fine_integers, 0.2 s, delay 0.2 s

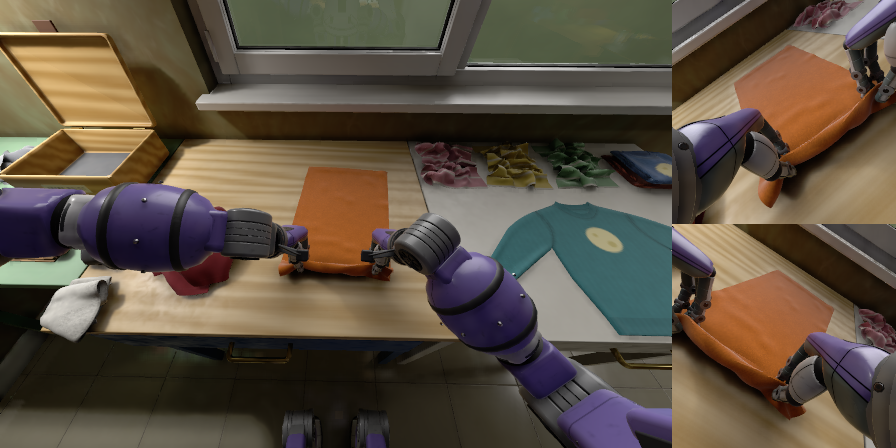R 411 -93 810, -17 10 -98, 99 3 -16, 4, tips 16 33 126, 22 51 126, 4 52 126, -13 47 122. L 419 83 809, -18 -7 -98, -96 21 16, 5, tips 16 -33 126, 22 -53 126, 4 -52 126, -12 -47 122. Base. Head 0 53. Camera 165 0 1293, 61 0 -79, 0 -100 0
41106,-9289,80971,-20595,-21123,630,350,1596,3319,12578,2192,5137,12600,389,5201,12578,-1280,4724,12202,41893,8259,80878,18682,-22859,-871,490,1562,-3297,12622,2167,-5344,12619,410,-5231,12580,-1249,-4695,12155,0,0,0,4,9189

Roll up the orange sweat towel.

41732,-9498,81702,-19499,-20074,2701,0,1666,5144,11979,2019,4160,12163,425,4739,12373,-1274,4798,12187,42765,8264,81588,17619,-21829,-3125,0,1625,-5282,12021,2049,-4385,12262,407,-4813,12367,-1245,-4709,12145,0,14,0,4,9181
